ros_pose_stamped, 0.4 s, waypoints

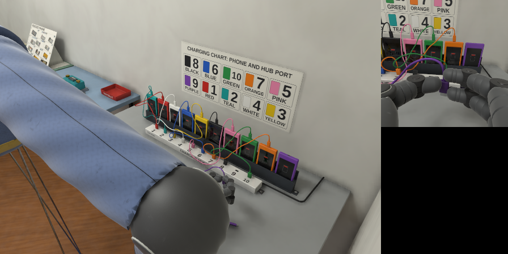R 613 -519 983, 99 10 -14, 10 -99 0, 4, tips 0 -16 160, 15 7 162, -15 15 161. Base. Camera 36 -951 1661, 58 61 -54, 73 -69 1
pose: {position: {x: 0.6128, y: -0.5186, z: 0.9834}, orientation: {x: -0.754, y: -0.039, z: -0.655, w: 0.033}}
gripper: {position: 0.0043}
thumb: {thumb_x: 0.0000, thumb_y: -0.0160, thumb_z: 0.1598}
index: {index_x: 0.0152, index_y: 0.0070, index_z: 0.1618}
middle: {middle_x: -0.0152, middle_y: 0.0148, middle_z: 0.1608}
base: {forward: 0.0000, left: 0.0000, turn_left: 0.000}

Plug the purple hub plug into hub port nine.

pose: {position: {x: 0.7130, y: -0.4630, z: 0.9401}, orientation: {x: -0.756, y: -0.038, z: -0.653, w: 0.031}}
gripper: {position: 0.0000}
thumb: {thumb_x: 0.0000, thumb_y: -0.0030, thumb_z: 0.1517}
index: {index_x: 0.0152, index_y: -0.0039, index_z: 0.1548}
middle: {middle_x: -0.0152, middle_y: 0.0038, middle_z: 0.1558}
base: {forward: 0.0001, left: 0.0000, turn_left: 0.000}
